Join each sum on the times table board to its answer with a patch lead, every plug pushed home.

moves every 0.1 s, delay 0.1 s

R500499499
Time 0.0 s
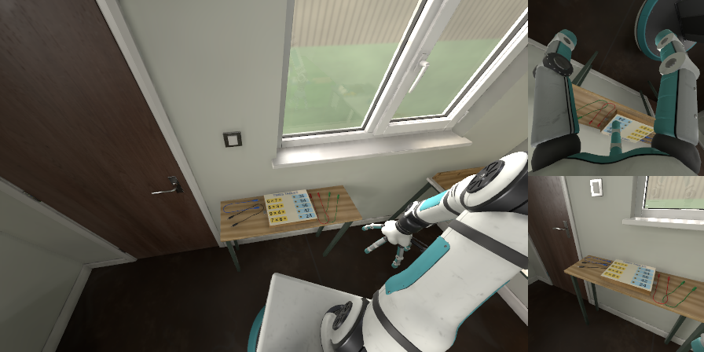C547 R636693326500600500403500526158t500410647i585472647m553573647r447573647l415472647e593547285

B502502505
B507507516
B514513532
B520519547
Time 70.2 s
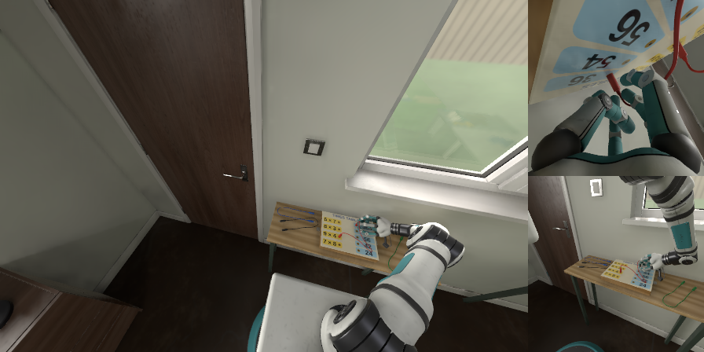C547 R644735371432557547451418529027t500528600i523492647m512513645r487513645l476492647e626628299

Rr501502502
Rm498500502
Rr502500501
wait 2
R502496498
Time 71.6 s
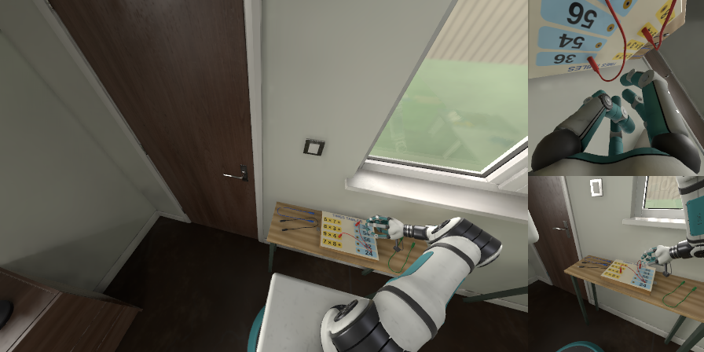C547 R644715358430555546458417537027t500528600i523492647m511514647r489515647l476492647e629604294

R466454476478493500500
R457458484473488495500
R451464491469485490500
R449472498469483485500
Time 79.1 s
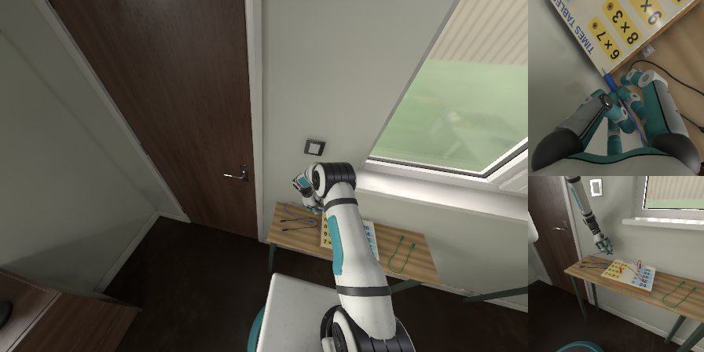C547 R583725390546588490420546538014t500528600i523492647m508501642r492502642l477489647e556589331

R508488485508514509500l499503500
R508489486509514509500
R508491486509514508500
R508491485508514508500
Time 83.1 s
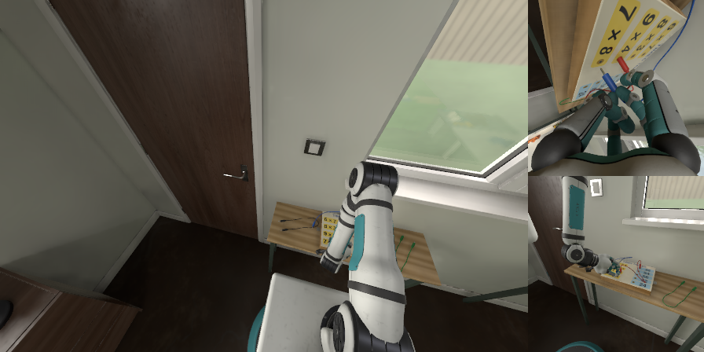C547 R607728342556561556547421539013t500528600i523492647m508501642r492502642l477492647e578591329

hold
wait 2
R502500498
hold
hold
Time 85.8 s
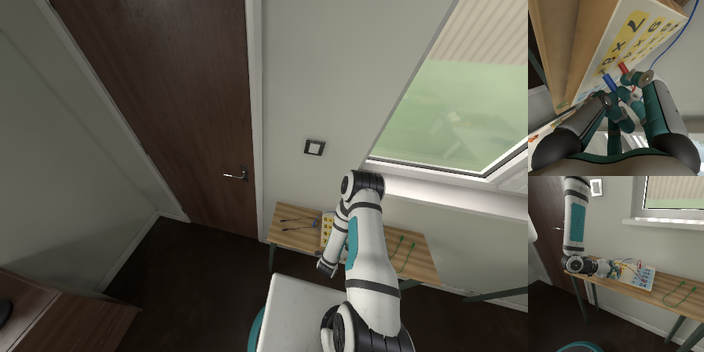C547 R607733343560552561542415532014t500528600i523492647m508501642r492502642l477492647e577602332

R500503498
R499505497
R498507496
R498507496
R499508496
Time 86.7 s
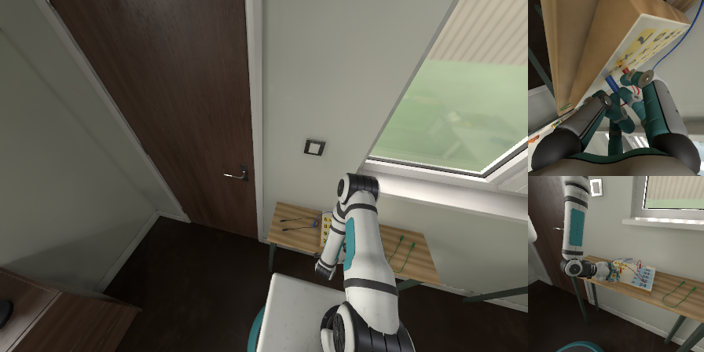C547 R606736342560551561541414531017t500528600i523492647m508507645r492508645l477492647e576608334

R500509497m490492493r510491493
R500509497r509490492
hold
R500508498
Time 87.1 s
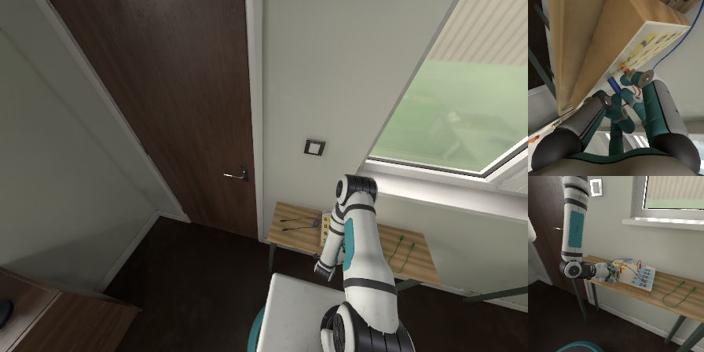C547 R606737341561550562541414530022t500528600i523492647m509511647r493512646l477492647e575609334

R501507498
R502503499
R503499501
R504495502
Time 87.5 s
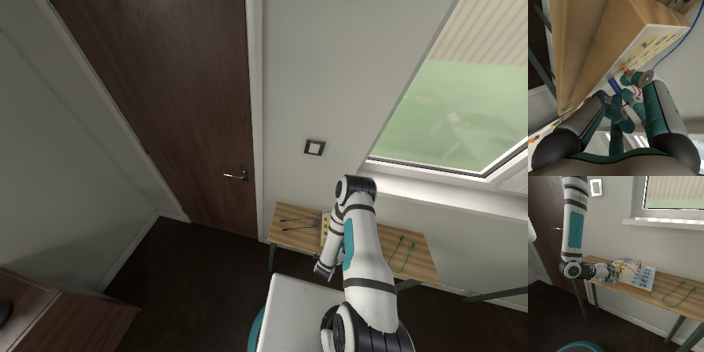C547 R606737341560551561541414531021t500528600i523492647m509510646r493511646l477492647e575608334

R504493502
Rm491496495r509495494
R501497499m492500497r508499497
Rm492502498
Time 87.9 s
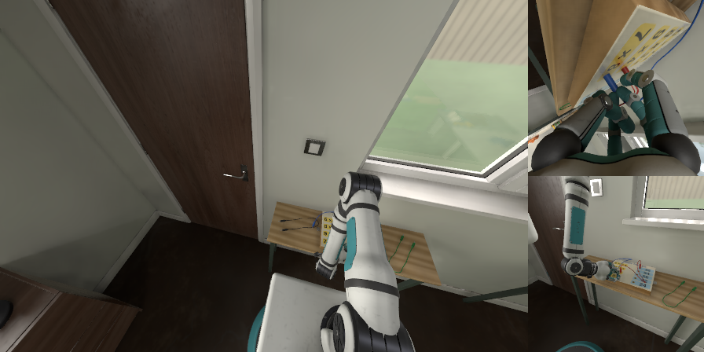C547 R607735342560552561542415532014t500528600i523492647m508502643r493504643l477492647e576605333

hold
Rm504506501r496506501
hold
Rm505505500r495505500
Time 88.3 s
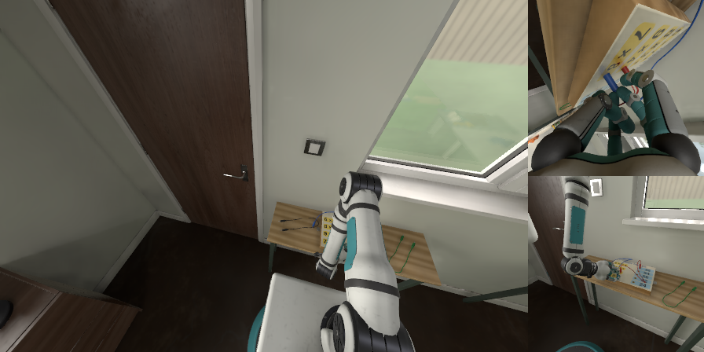C547 R607735342560552561542415532016t500528600i523492647m509504643r492505643l477492647e576605333

Rm505505500r495505500
Rm503507502r497507502
Rm500506503r500506503
Rm498504503
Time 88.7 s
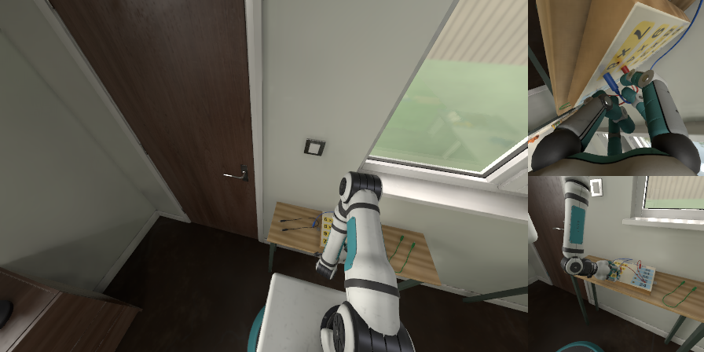C547 R607735342560552561542415532027t500528600i523492647m514511644r487513644l477492647e576605333

Rr502501502
Rm498501501
hold
hold
R498496497
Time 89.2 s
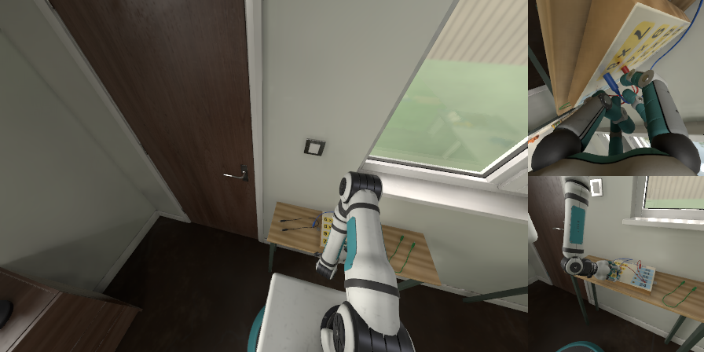C547 R607735342560552561542415532028t500528600i523492647m511515647r489515647l477492647e576605333

R495492494
R492486491
R491481490500499501500
R488480498498499505500
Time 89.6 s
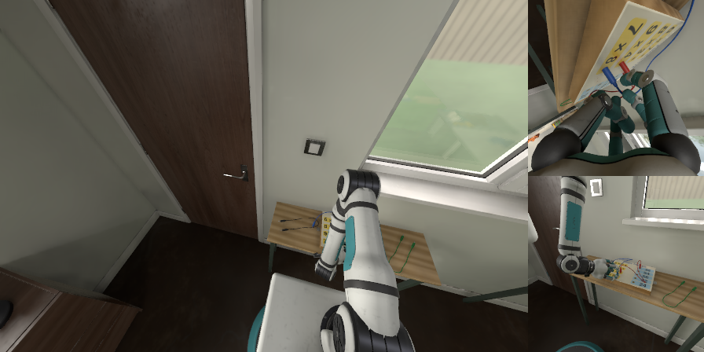C547 R604729339559552561542415532028t500528600i523492647m511515647r489515647l477492647e573600332

R485482508495498511500
R483486519492497518500
R483491527490497522500
R484494533487496523500
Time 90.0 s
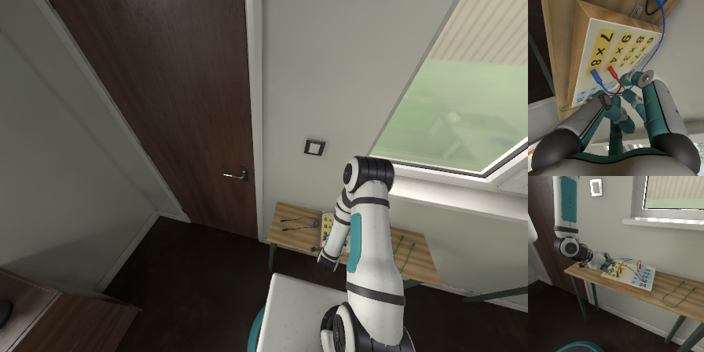C547 R596724346543570556559431542028t500528600i523492647m511515647r489515647l477492647e572579326

R484497536485494521500
R485499536483491518500
R486501537482489515500
R487503537480490512500
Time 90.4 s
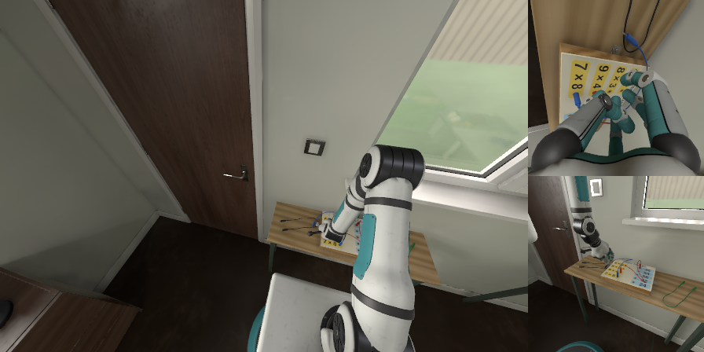C547 R588725362516590540567460562028t500528600i523492647m511515647r489515647l477492647e573568319

R487506536479492510500
R488509533480494508500
R489511530482494506500
R490514526484493504500
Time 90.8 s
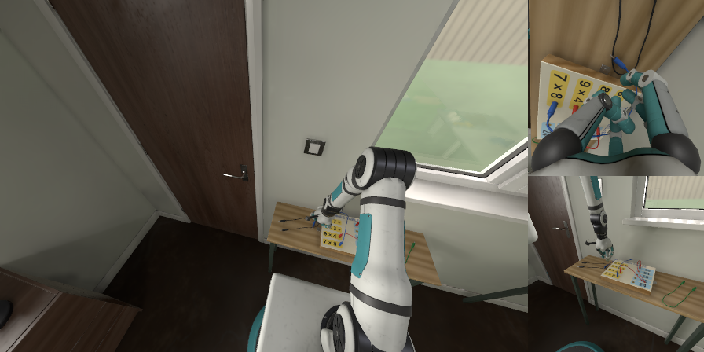C547 R582729375502599513563488577028t500528600i523492647m511515647r489515647l477492647e572575323

R492517520486492502500
R494517513492494500500
R497515506
R500510502500500500500
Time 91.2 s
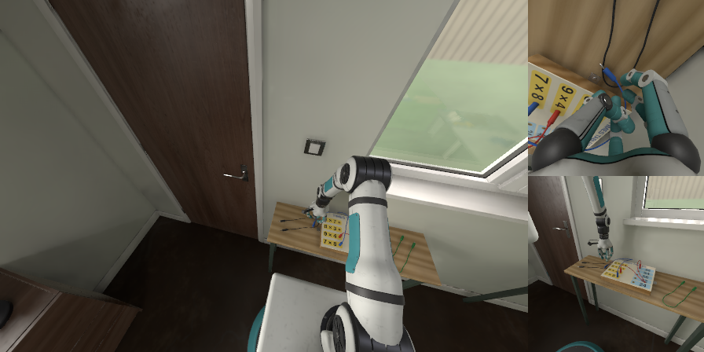C547 R580736381501600500557500582027t500528600i523492647m511515647r489515647l477492647e570586329

R501504500
hold
R500500498
hold
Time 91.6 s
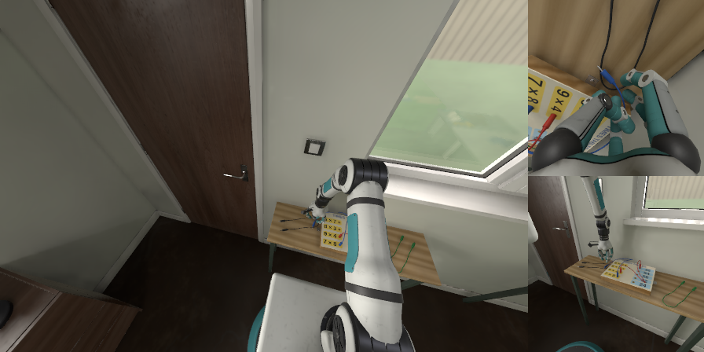C547 R580738382500600500557500582028t500528600i523492647m511515647r489515647l477492647e570588329

hold
R501500497495498500500
R501502496489497500500
R501503497485496499500
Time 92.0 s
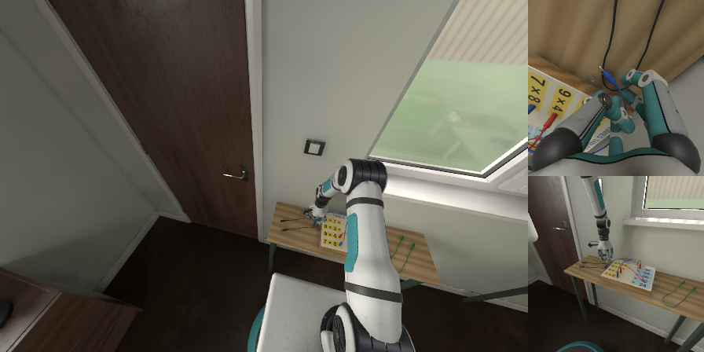C547 R580738381501600492555506583027t500528600i523492647m511515647r489515647l477492647e570590330

R500503498484495498500
R500502498487495497500
R501503498490497497500
R501506497
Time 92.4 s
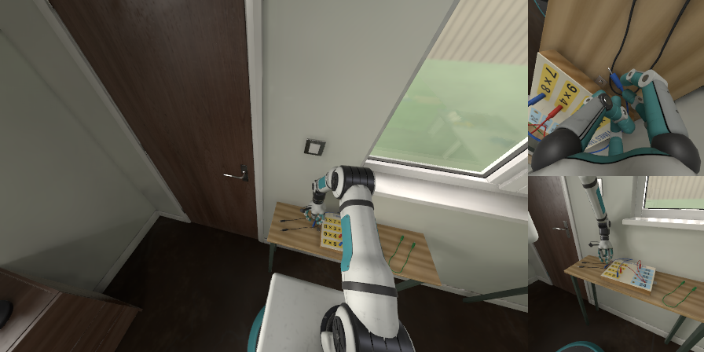C547 R580740380505596473551521584028t500528600i523492647m511515647r489515647l477492647e568600333

R501509496498499500500
R501509497
R500508499
R500506499
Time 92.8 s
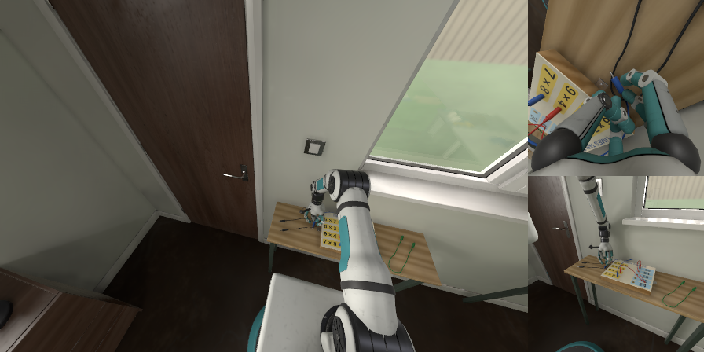C547 R580744379505596471550522584028t500528600i523492647m511515647r489515647l477492647e568604334

R500504499
R501501499
hold
R501499499
hold
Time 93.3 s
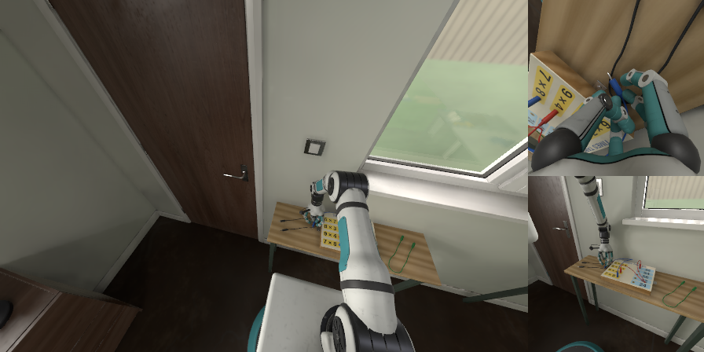C547 R580745379505596471550522584028t500528600i523492647m511515647r489515647l477492647e568605334

Rm496494500r504494500
Rm493490495r507491495
Rm492490494r508490494
Rm491489492r508489493
Rm492491493r507491494
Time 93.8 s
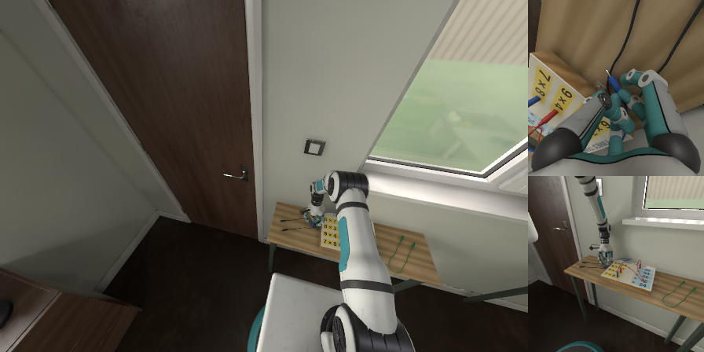C547 R580745379505596471550522584015t500528600i523492647m506506643r494506643l477492647e568605334

Rm492492494r508492494
Rm492494495
Rr508496495
hold
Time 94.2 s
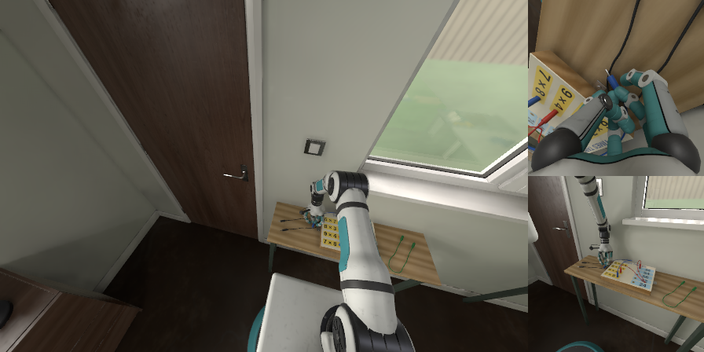C547 R580745379505596471550522584011t500528600i523492647m505499641r494499640l477492647e568605334

hold
Rm500510502r499510503
hold
Rm501510502r499510503
Rm504509503r497510503
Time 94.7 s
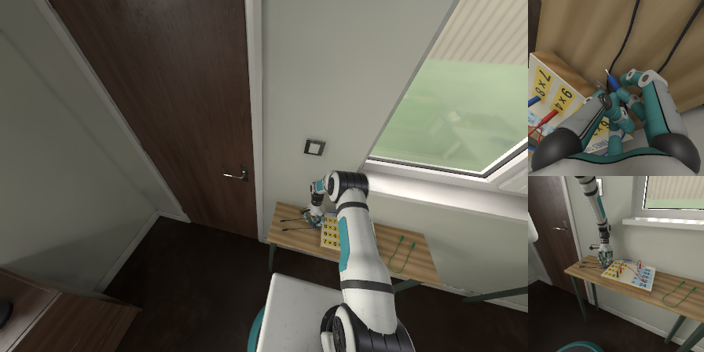C547 R580745379505596471550522584016t500528600i523492647m507508643r492507643l477492647e568605334

Rm506509503r495509503
Rm506509503r495508503
Rm504506502
Rr498503501
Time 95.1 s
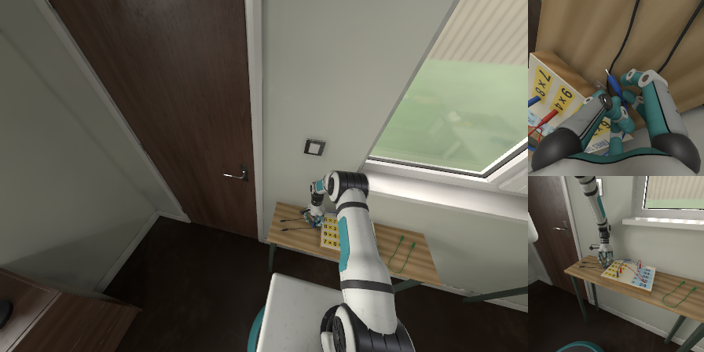C547 R580745379505596471550522584031t500528600i523492647m513517646r488517646l477492647e568605334

hold
hold
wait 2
R500493499
R499487499
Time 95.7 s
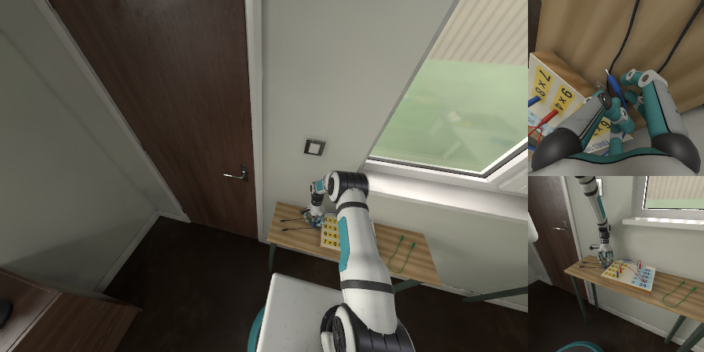C547 R580744379505596471550522584033t500528600i523492647m513518646r487518647l477492647e568604334

R494484502
R489485505
R491488504
R498493500
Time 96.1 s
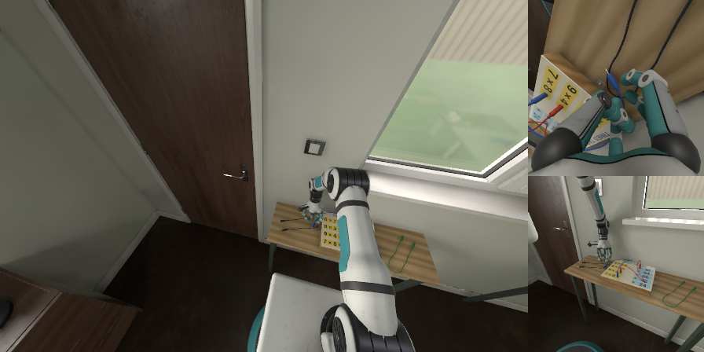C547 R576739381506596471550522584033t500528600i523492647m513518646r487518647l477492647e566600333

R501497499
hold
hold
hold
Rm498497500r503497500
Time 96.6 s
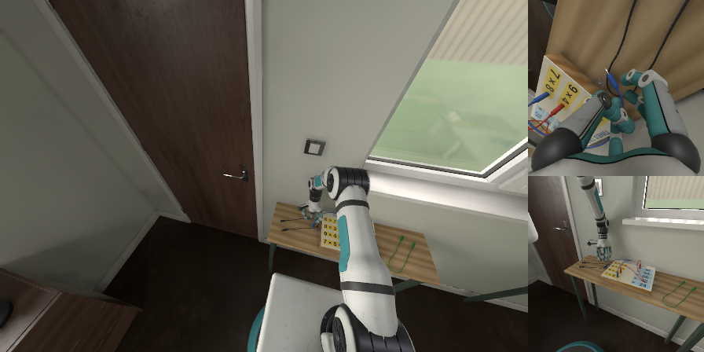C547 R576738381505596471550522584033t500528600i523492647m513518646r487518647l477492647e565600333

hold
Rm498497500
hold
hold
hold
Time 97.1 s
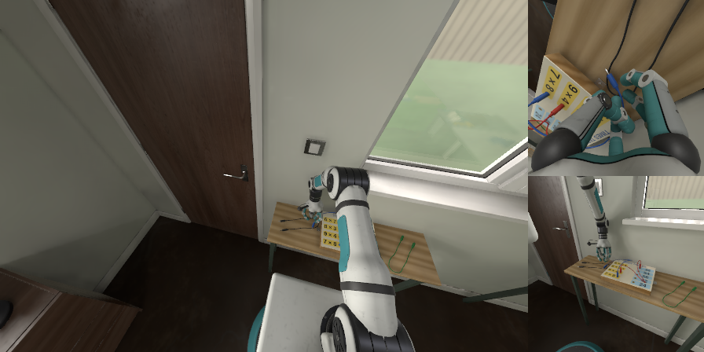C547 R576738381505596471550522584028t500528600i523492647m511515647r489515647l477492647e565600333

hold
hold
hold
R502498495504495502500
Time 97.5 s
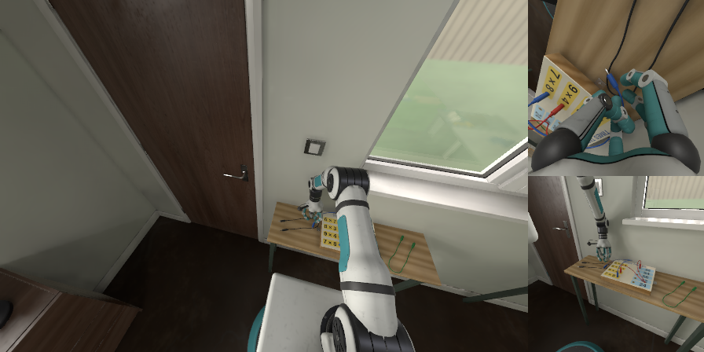C547 R576738381505596471550522584027t500528600i523492647m511515647r489515647l477492647e565600333

R504498491508489505500
R504498489512483507500
R504498490514480507500
R502498493514480505500
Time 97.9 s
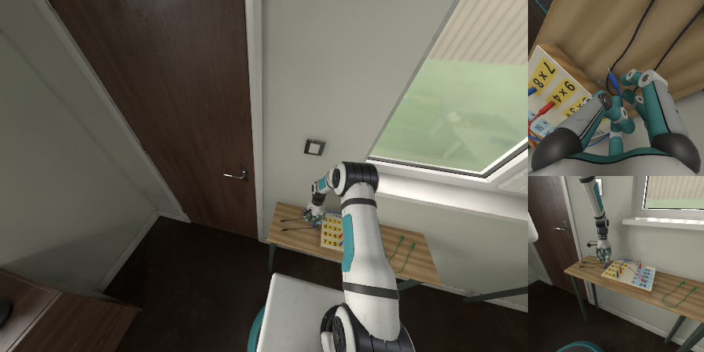C547 R577738378502599488528511595027t500528600i523492647m511515647r489515647l477492647e568590330

R502499495512484503500
R502503495507491501500
R502507495
R501509497
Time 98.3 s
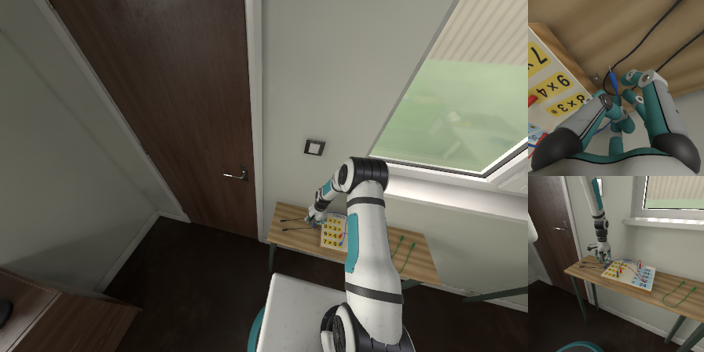C547 R578740377500600499512501599027t500528600i523492647m511515647r489515647l477492647e570587329

R501508499
R500506499
R500504499
hold
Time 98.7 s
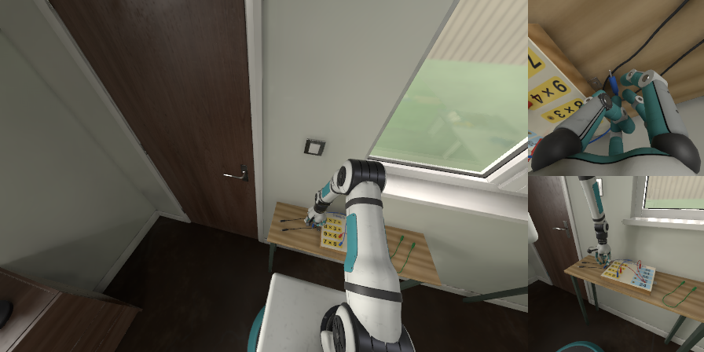C547 R578743376500600499513501599027t500528600i523492647m511515647r489515647l477492647e570590330

R501500499
hold
hold
R500493499
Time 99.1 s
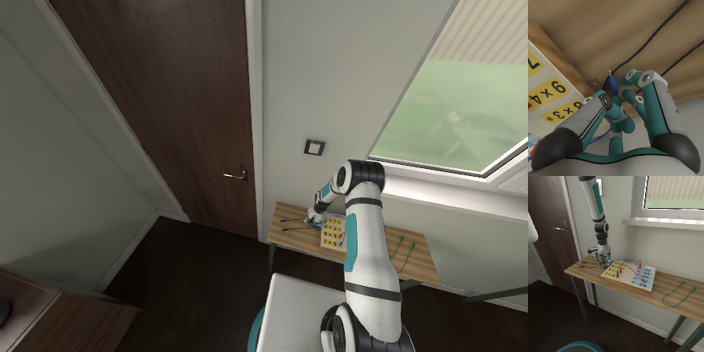C547 R578743376501600499513501599027t500528600i523492647m511515647r489515647l477492647e570590330

R499486501
R491476514
R485471525
R488477520
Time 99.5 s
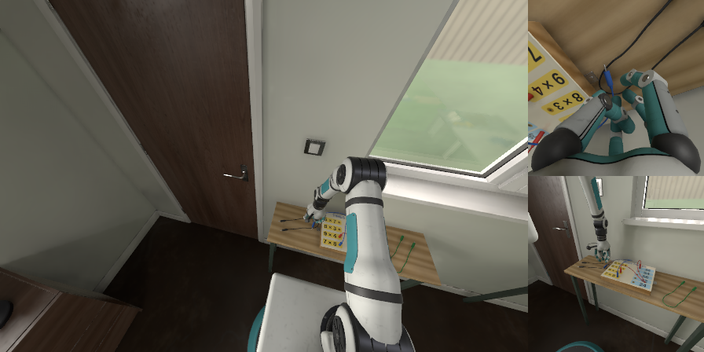C547 R574734383501600499513501599027t500528600i523492647m511515647r489515647l477492647e567585329

R496490506500499501500
hold
R502498499
hold
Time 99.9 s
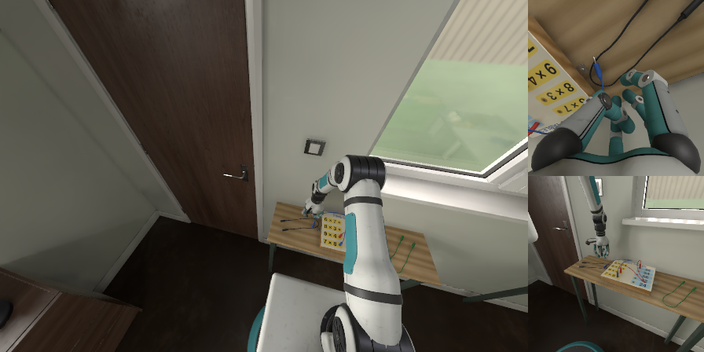C547 R573732384500600499512501599027t500528600i523492647m511515647r489515647l477492647e566584328

hold
R502500496499506499500
R505500494498512499500
R508502492497519498500
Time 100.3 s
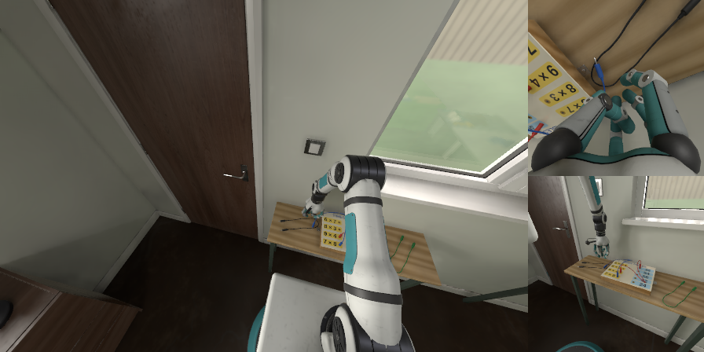C547 R574732383501600497520502598027t500528600i523492647m511515647r489515647l477492647e566584328

R511505491496524497500
R511511489495527497500
R510516490494526496500
R508522492495519497500
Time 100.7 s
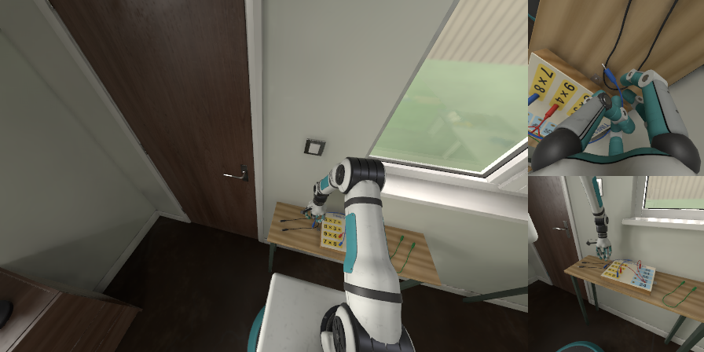C547 R578736379503599489555507583027t500528600i523492647m511515647r489515647l477492647e568589330

R506525495497511498500
R503521497499505499500
R501514498
R500509499
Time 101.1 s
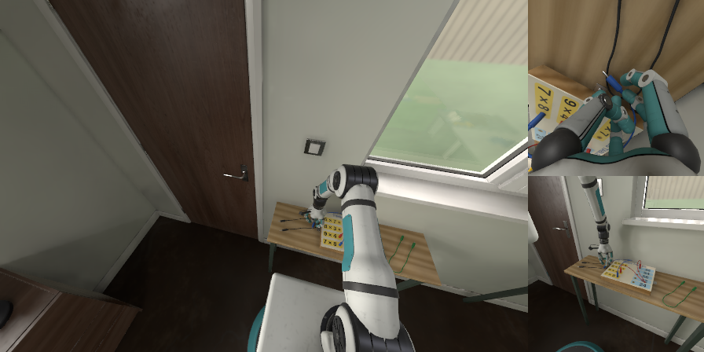C547 R580746378504599486564509577027t500528600i523492647m511515647r489515647l477492647e569597332

R501507499
R501505499
R500504499500501500500
R497501500500506500500
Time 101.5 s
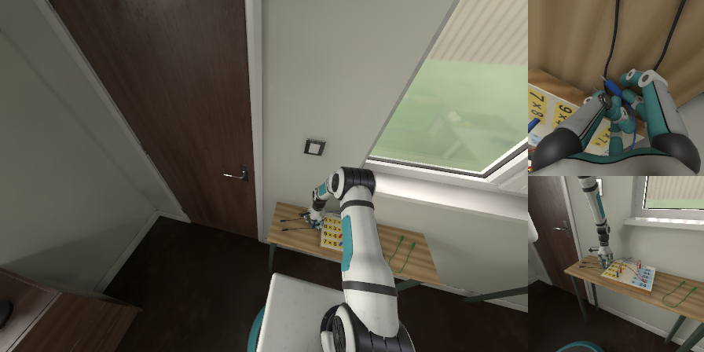C547 R580748378504599486564508576027t500528600i523492647m511515647r489515647l477492647e569600333

R494500500500511501500
R490500501499518501500i502500500
R488499501499523502500r500499499
R486499501499526502500i504500501m500501501
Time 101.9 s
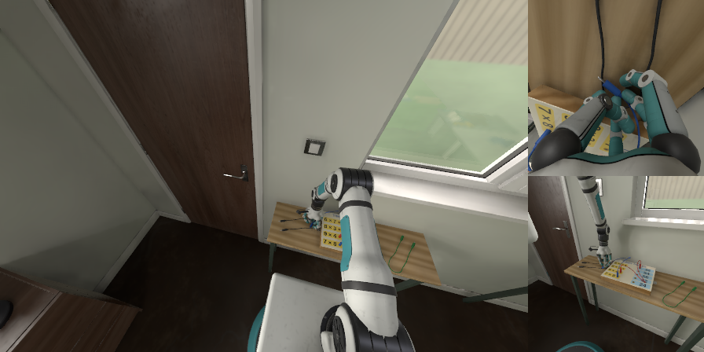C547 R576748379498599485581510558027t500528600i523493646m511514646r489515647l477492647e568601333

R487499501499526502500i502500500m501501501
R488499501499526504500i499500500m501502501
R489499501498525507500m502502501
R490499500499523511500
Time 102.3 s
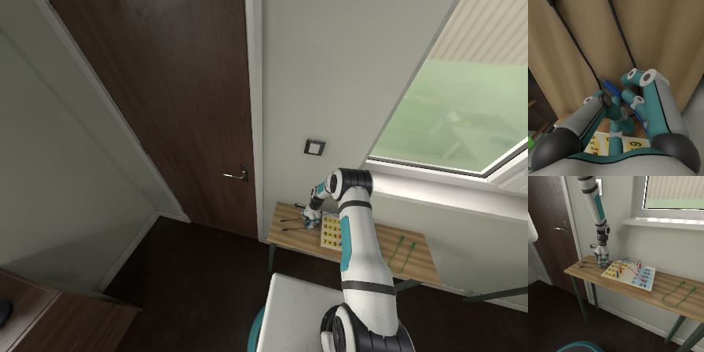C547 R570748380487598485596516523027t500528600i524493647m510515647r489514646l477492647e569602333

R491499499501521515500
R490499498503516519500m502501501
R490499497504509523500m502500501
R489499497504502524500
